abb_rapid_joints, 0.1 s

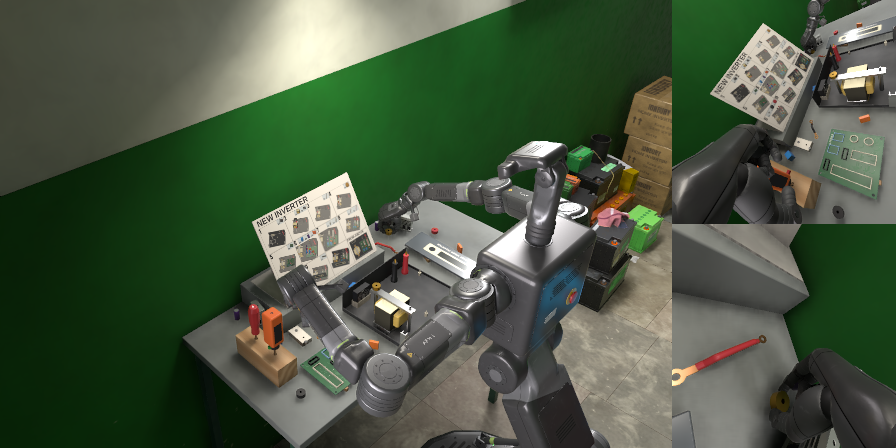R joints 73 26 -94 35 108 -34 -45, 683 -271 17, 13 -16 -98, 76 64 0, 10, tips 15 28 124, 15 63 125, 6 44 67, -9 40 59, -21 40 53. L joints 77 97 -66 108 113 -68 -31, 358 430 273, 0 0 -100, -75 66 0, 20, tips 17 -22 107, 17 -72 108, 6 -43 74, -10 -40 66, -21 -39 59. Torso joints 363. Base. Camera -527 1189 1375, 58 -57 -57, -70 -71 -1
T_ROB_R: MoveAbsJ [73.1,25.6,-94.4,34.7,107.7,-34.2,-45.5], vmax, fine, tool0;
T_ROB_R: g_MoveTo 10.1;
T_ROB_R: Set_thumb [14.9,28.2,124.1];
T_ROB_R: Set_index [15.3,62.9,125.0];
T_ROB_R: Set_middle [6.3,43.7,66.7];
T_ROB_R: Set_ring [-9.5,39.8,58.7];
T_ROB_R: Set_little [-21.1,39.5,53.5];
T_ROB_L: MoveAbsJ [77.0,96.9,-66.0,108.0,113.3,-67.5,-31.4], vmax, fine, tool0;
T_ROB_L: g_MoveTo 20.2;
T_ROB_L: Set_thumb [16.7,-22.2,106.7];
T_ROB_L: Set_index [16.7,-71.6,107.7];
T_ROB_L: Set_middle [6.4,-43.3,73.9];
T_ROB_L: Set_ring [-9.8,-40.3,66.0];
T_ROB_L: Set_little [-21.2,-39.1,59.5];
Set_torso [362.6];
Set_base [0.0,0.0,0.0];

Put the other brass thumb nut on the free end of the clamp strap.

T_ROB_R: MoveAbsJ [76.1,28.1,-95.9,39.8,105.2,-35.2,-40.6], vmax, fine, tool0;
T_ROB_R: g_MoveTo 0.0;
T_ROB_R: Set_thumb [16.1,43.0,120.1];
T_ROB_R: Set_index [17.3,50.0,121.0];
T_ROB_R: Set_middle [6.3,43.7,64.5];
T_ROB_R: Set_ring [-9.6,40.0,58.1];
T_ROB_R: Set_little [-21.0,40.3,52.2];
T_ROB_L: g_MoveTo 20.9;
T_ROB_L: Set_thumb [16.9,-21.9,106.9];
T_ROB_L: Set_index [16.4,-71.6,107.6];
T_ROB_L: Set_middle [6.4,-43.9,73.7];
T_ROB_L: Set_ring [-9.9,-40.1,65.4];
T_ROB_L: Set_little [-21.0,-39.0,59.5];
Set_base [0.0,0.2,0.0];
